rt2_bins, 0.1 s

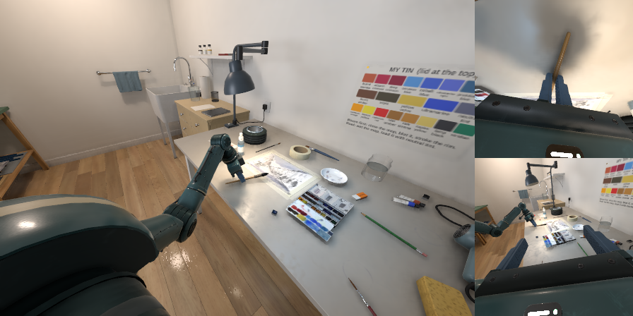R 362 -299 265, 61 79 -7, 79 -60 13, 110. L 575 320 21, 28 -30 -91, 72 69 -1, 9. Base. Head 32 33. Camera 104 48 486, 71 45 -55, 54 -84 0

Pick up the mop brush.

0 128 128 128 128 128 128 0 128 128 128 118 118 129 255 128 128 128 128 128
